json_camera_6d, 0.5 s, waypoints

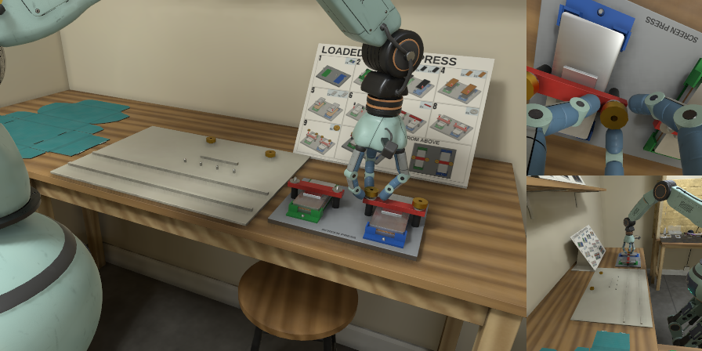R 203 26 798, -2 90 43, -82 -26 50, 32, tips 0 -24 146, 21 12 146, -21 12 147. Base. Camera 424, 3 -90 -42
{"arm": {"position": [0.203, 0.026, 0.798], "rotation": [-0.566, 0.343, -0.749, -0.824, -0.258, 0.505], "gripper": 0.032, "thumb": [0.000, -0.024, 0.146], "index": [0.021, 0.012, 0.146], "middle": [-0.021, 0.012, 0.147]}, "base": [0.000, 0.000, 0.000]}

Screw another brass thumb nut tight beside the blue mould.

{"arm": {"position": [0.203, 0.026, 0.798], "rotation": [0.096, 0.431, -0.897, -0.995, 0.019, -0.097], "gripper": 0.020, "thumb": [0.000, -0.021, 0.147], "index": [0.014, 0.009, 0.146], "middle": [-0.015, 0.008, 0.147]}, "base": [0.000, 0.000, 0.000]}
